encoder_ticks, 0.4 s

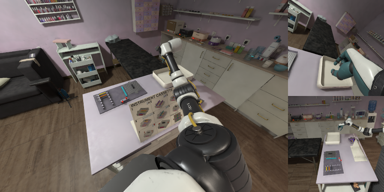R joints 46 50 68 25 -68 14, 551 -676 354, 22 -16 -96, 80 -54 27, 6, tips 15 31 124, 16 62 126, 7 43 74, -10 40 66, -22 39 59. Torso joints 447. Base. Head -40 45. Camera 59 -56 712, 54 -45 -71, -64 -77 0
2572,2616,2821,2331,1272,2205,6,15,31,124,16,62,126,7,43,74,-10,40,66,-22,39,59,447,0,0,2048,1592,2561

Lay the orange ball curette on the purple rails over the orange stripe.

2572,2628,2801,2350,1287,2195,6,15,31,124,16,62,126,7,43,74,-10,40,65,-21,39,59,447,10,48,2120,1592,2561
